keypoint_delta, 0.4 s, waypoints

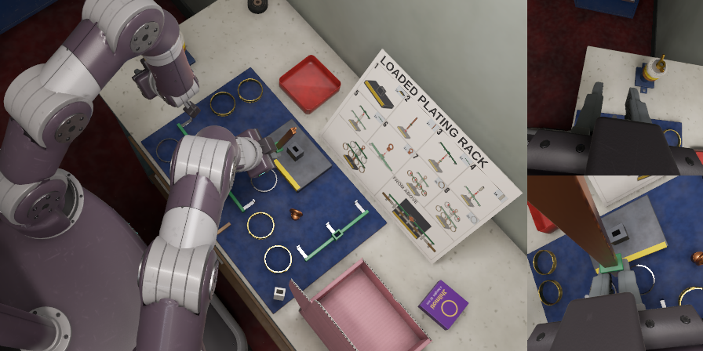R 26 1254 502, 40 84 37, 44 18 -88, 13. L -242 1132 643, -40 73 55, 80 -1 60, 32. Base. Camera 1387, 1 94 34, 100 -1 0

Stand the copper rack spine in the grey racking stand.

R520505510531481500526470526 L500500500 B500500500
